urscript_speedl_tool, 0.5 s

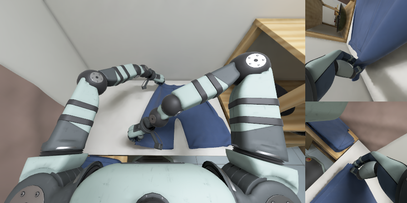R -72 504 107, 1 99 -15, -100 1 0, 0, tips 15 37 102, 18 50 106, 5 49 105, -10 44 103. L 49 560 514, 5 92 38, -100 4 3, 1, tips 15 -37 102, 18 -51 105, 5 -49 105, -11 -45 103. Base. Head 0 57. Camera 627, 0 84 54, 100 0 0

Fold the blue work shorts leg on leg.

speedl(in_tool([0.017, -0.087, -0.123, 0.04, 0.09, -0.01]), a=5) # right
rq_move(255) # right
set_thumb([0.000, 0.000, 0.000]) # right
set_index([0.000, 0.000, 0.000]) # right
set_middle([0.000, 0.000, 0.000]) # right
set_ring([0.000, 0.000, 0.000]) # right
speedl(in_tool([-0.022, -0.043, -0.051, 0.04, -0.12, 0.02]), a=5) # left
rq_move(255) # left
set_thumb([0.000, 0.000, 0.000]) # left
set_index([0.000, 0.000, 0.000]) # left
set_middle([0.000, 0.000, 0.000]) # left
set_ring([0.000, 0.000, 0.000]) # left
set_base([0.000, 0.000, 0.000])
set_head([0.00, 0.00])
